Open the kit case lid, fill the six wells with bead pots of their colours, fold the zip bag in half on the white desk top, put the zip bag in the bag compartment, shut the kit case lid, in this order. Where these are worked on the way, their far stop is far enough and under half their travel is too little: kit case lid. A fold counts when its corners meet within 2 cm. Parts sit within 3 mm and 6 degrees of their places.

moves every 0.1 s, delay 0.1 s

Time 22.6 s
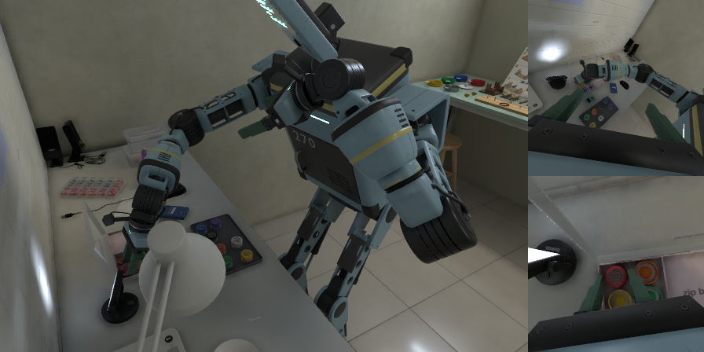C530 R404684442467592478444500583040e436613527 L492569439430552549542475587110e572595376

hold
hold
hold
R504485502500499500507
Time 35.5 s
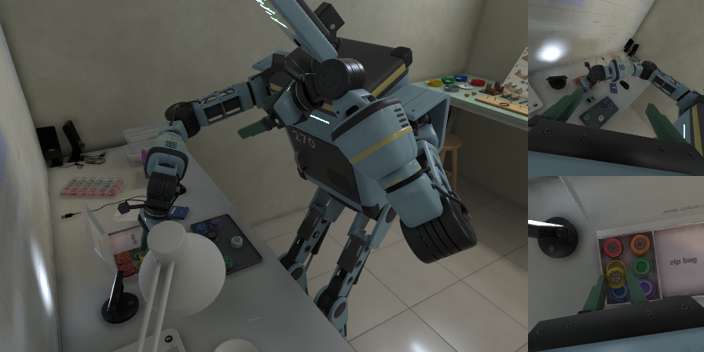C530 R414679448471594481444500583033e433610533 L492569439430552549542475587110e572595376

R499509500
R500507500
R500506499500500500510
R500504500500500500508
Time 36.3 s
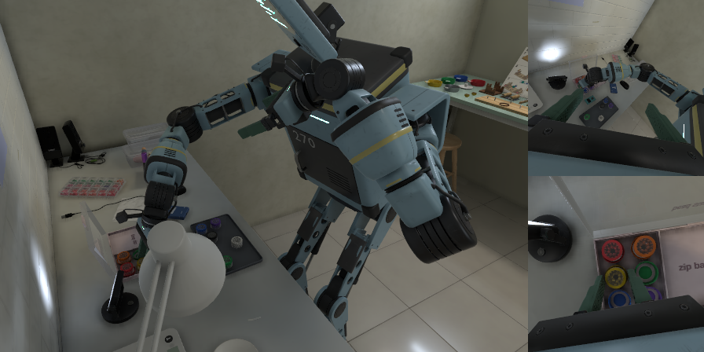C530 R413684447471594481444500583041e434612533 L492568439430552549542475587110e572595376

hold
R505484500500499500506
R513470500500498500500
R530474501500496500500
R546488503501494500500
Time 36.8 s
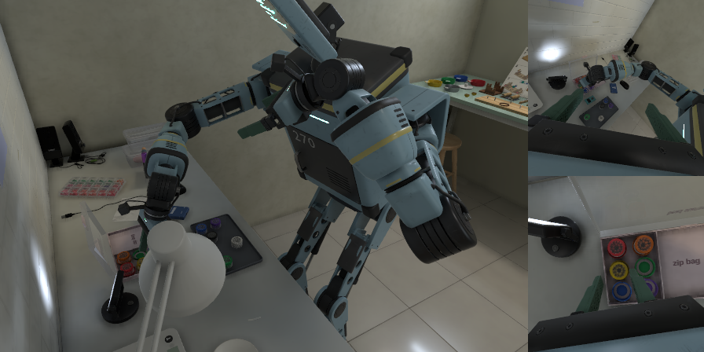C530 R418676448472594480442500582047e433609534 L492568439430552549542475587110e572595376

R553494502500494500500e500498499
R555497502500494500500
R555500502500493500500
R555503503500493500500
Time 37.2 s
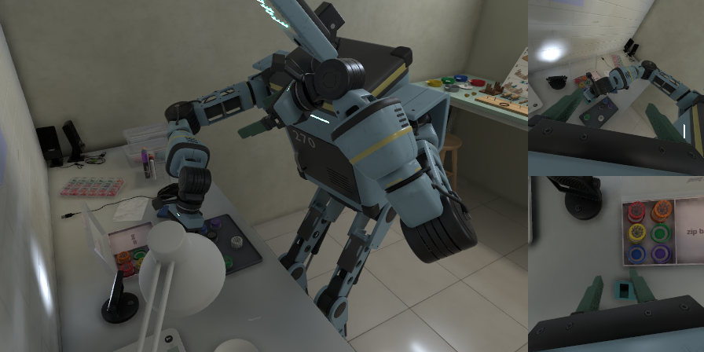C530 R445674449474594477434500575047e433610533 L492569439430552549542475587110e572595376

R554504503500493500500
R554506502500493500500
R548506502500494500500e509507482
R539505502501495500500
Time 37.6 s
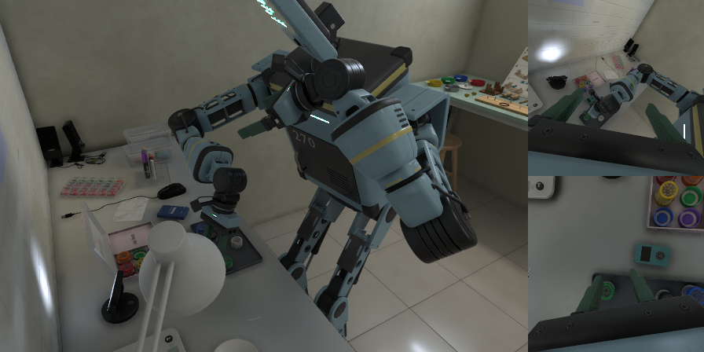C530 R468676450476593474426500568047e437614527 L492569439430552549542475587110e572595376

R523502501
R509501500500499499500
hold
hold
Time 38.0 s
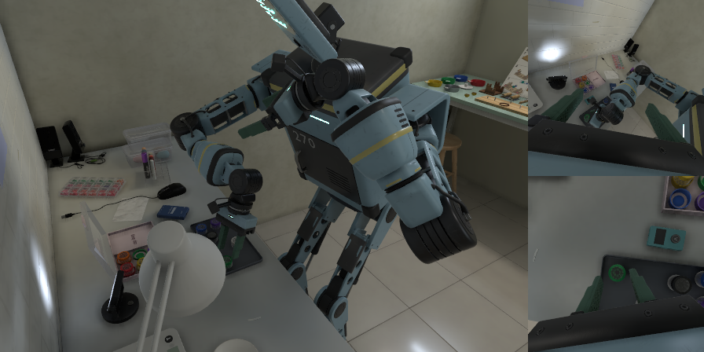C530 R474676450477594474425500566047e438615524 L492568439430552549542475587110e572595376

hold
R498509499
R497517498
R498518498
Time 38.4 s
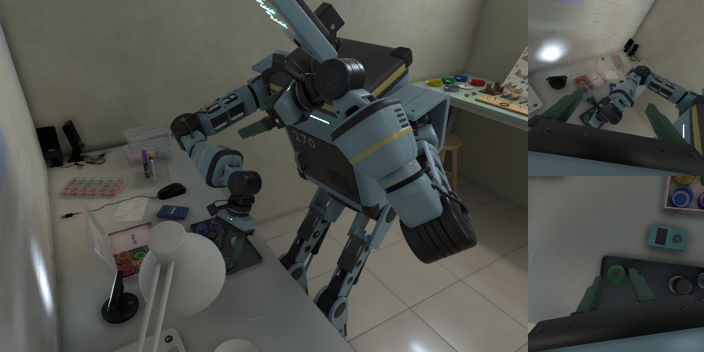C530 R473679450477594474425500566047e438615524 L492568439430552549542475587110e572595376

R498513499
R500507500
hold
hold
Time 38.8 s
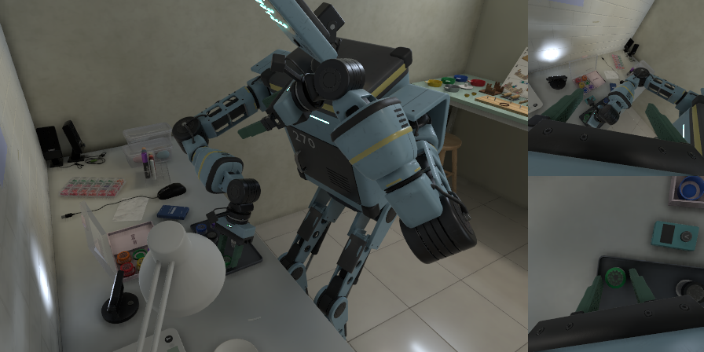C530 R473684450477594474425500566047e439618525 L492568439430552549542475587110e572595376

R500500500500500501482
hold
hold
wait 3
R499485500
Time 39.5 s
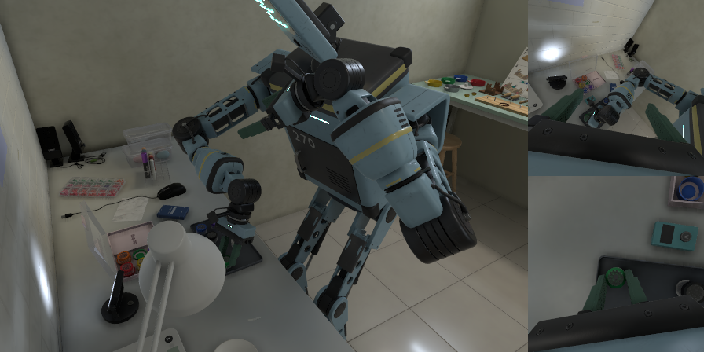C530 R473684450476594474425500566033e440619524 L492568439430552549542475587110e572595376

R494472501
R480474505500503499500
R465483509500505499500e486484520
R457490511500506500500e486486524
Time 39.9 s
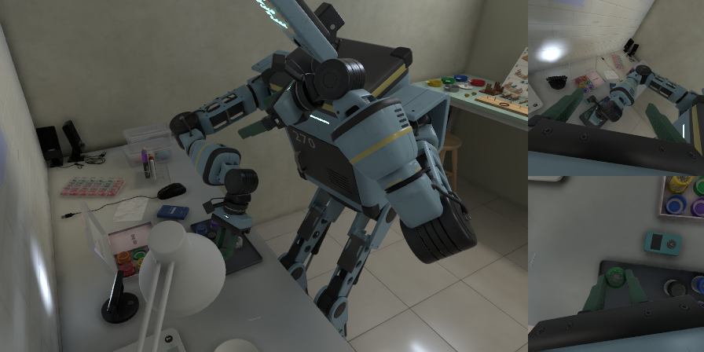C530 R469675451476594474426500567033e437614527 L492568439430552549542475587110e572595376

R453495511500506500500e488490525
R453499511500506500500e490493525
R453500512500506500500e492493523
R454502512500506500500
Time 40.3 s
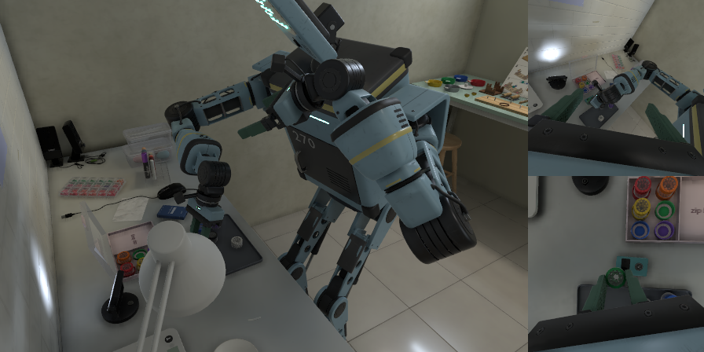C530 R449672455474594476432500574033e431609538 L492569439430552549542475587110e572595376

R454504511500506500500
R454506511500506501500
R456506512500505501500
R462505510500505500500
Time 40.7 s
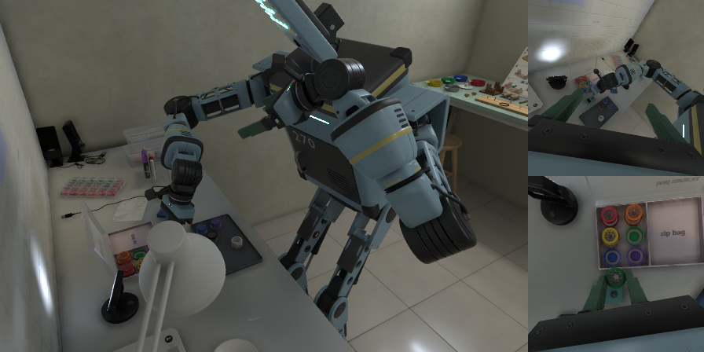C530 R426674461472594479440500580033e429608548 L492568439430552549542475587110e571595376

R469504508500504500500
R481503505
R493501502500501500500
R499500500
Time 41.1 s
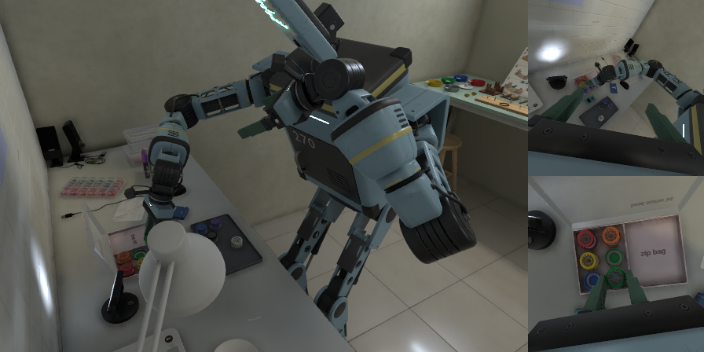C530 R415676464471594480444500583033e429608550 L492568439430552549542475587110e571595376

hold
hold
hold
R491501493
R482504487
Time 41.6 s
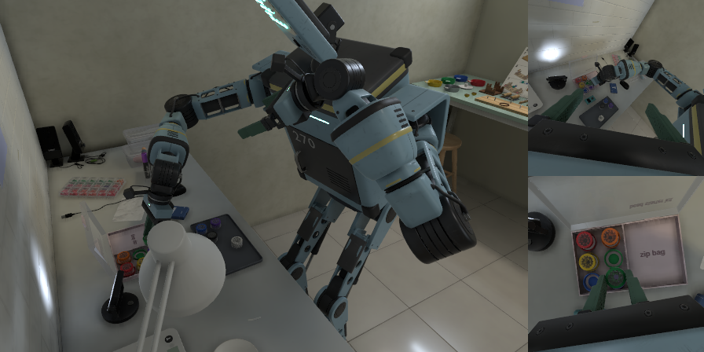C530 R414676464471594481444500583033e429608550 L492568439430552549542475587110e571595376

R483510488e503501486
R489515492
R494513496
R499509499
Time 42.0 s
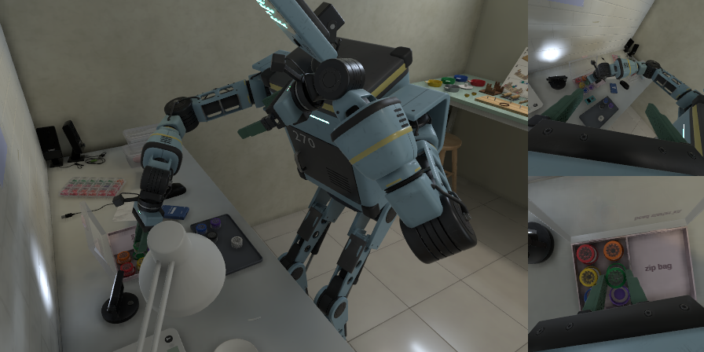C530 R408680459471594481444500583033e430609544 L492568439430552549542475587110e572595376

R500506500
R500507500500500500510
R500504500500500500508
R500501500
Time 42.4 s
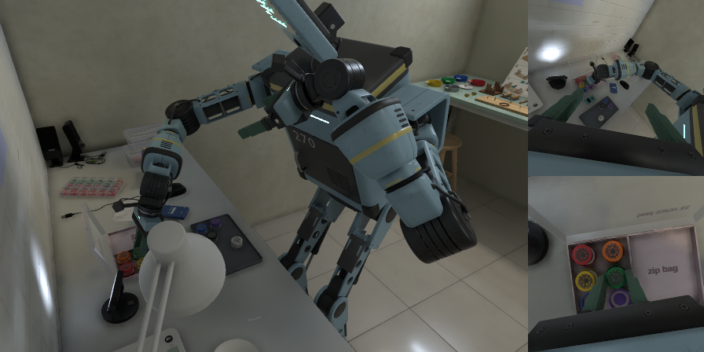C530 R407684459471594481444500583037e431611543 L492568439430552549542475587110e572595376

hold
hold
hold
R502486502500500500506
R507473505500499500500
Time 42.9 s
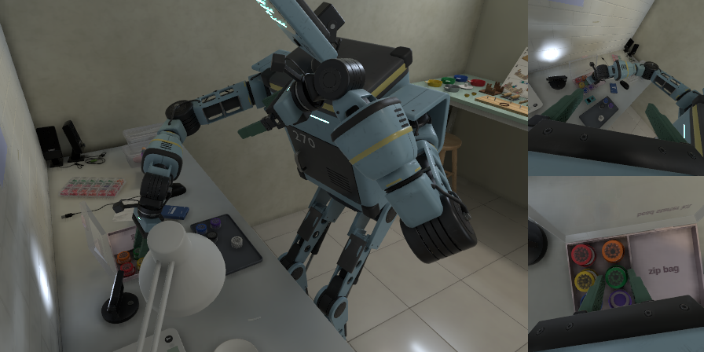C530 R408684459471594481444500583041e431611543 L492569439430552549542475587110e572595376

R519475513
R533487521500498499500
R538493525500498499500e496495525
R539497527501498499500
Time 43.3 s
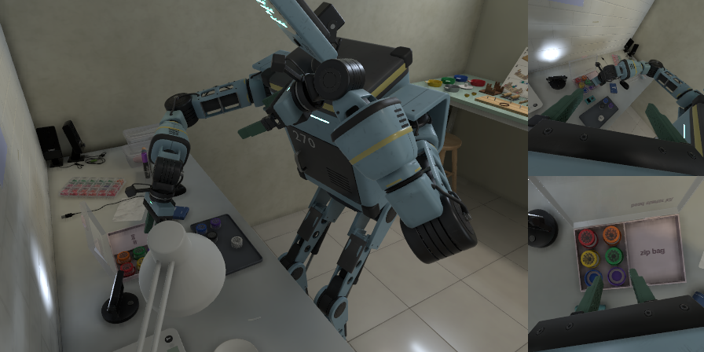C530 R418674466472594480442500582047e429607551 L492568439430552549542475587110e572595376

R540501527501497499500
R541503527501497499500
R541505527501498499500
R539506526501498499500e502504513
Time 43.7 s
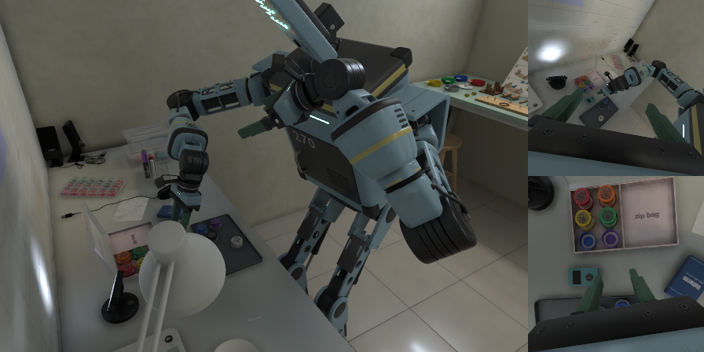C530 R436674478473594479439500579047e428607561 L492568439430552549542475587110e572595376

R534506522501498499500e502503510
R528505518e502504507
R516503511
R506501504
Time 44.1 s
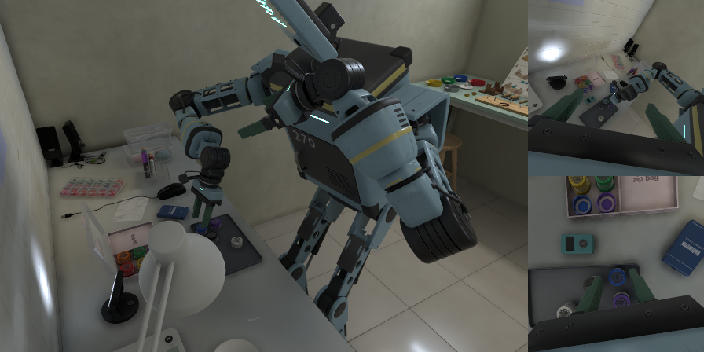C530 R450676487475595480438500578047e430609566 L492569439430552549542475587110e572595376

hold
R500501500500499500500
hold
R500500500
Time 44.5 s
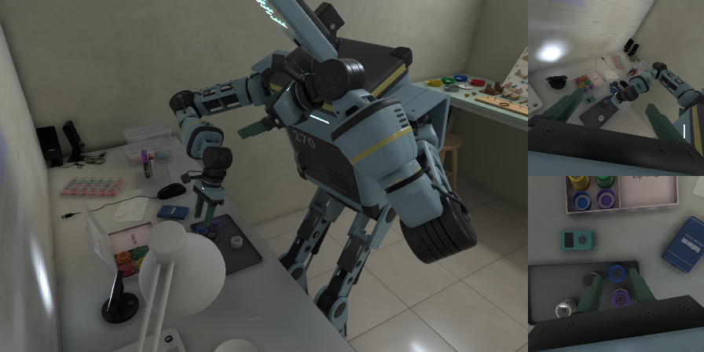C530 R450677488475595480437500578047e430610566 L492568439430552549542475587110e572595376

hold
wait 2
R499508499
R498516498
R498516499
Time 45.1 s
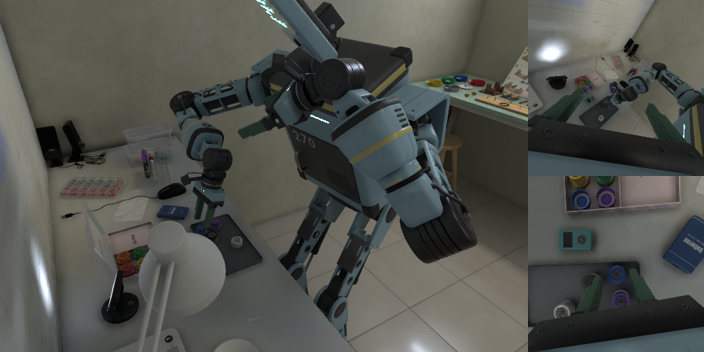C530 R450679487475595480437500578047e430610566 L492568439430552549542475587110e572595376

R499512500
hold
R500502500
hold
